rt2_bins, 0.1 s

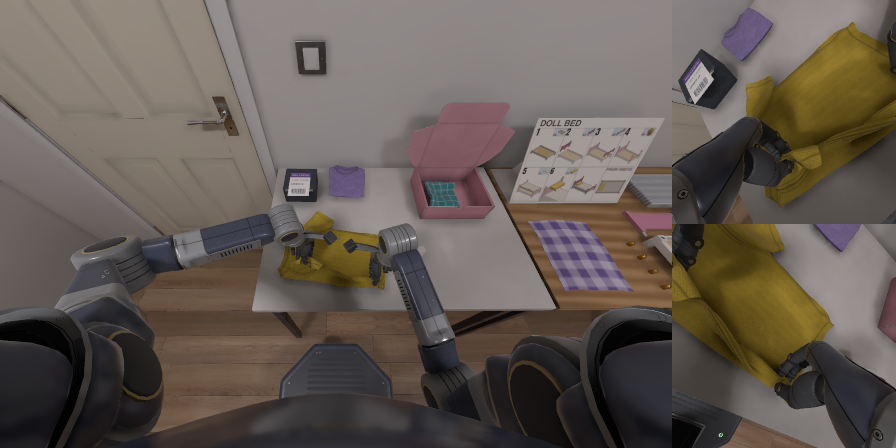R 351 -118 811, -50 4 -87, 86 -6 -50, 0, tips 16 43 123, 23 57 125, 6 55 125, -10 43 56, -22 42 51. L 414 93 825, -37 8 -93, -91 20 38, 0, tips 16 -41 123, 21 -56 126, 4 -54 125, -13 -50 122, -27 -51 109. Base. Head 0 56. Camera 104 0 1486, 56 0 -83, 0 -100 0

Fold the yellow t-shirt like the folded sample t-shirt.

0 129 128 128 128 128 128 255 127 122 130 128 130 129 128 132 130 128 128 130 128 127 130 129 128 128 128 128 128 255 127 134 130 128 124 129 127 125 128 128 124 128 128 126 128 128 128 128 128 128
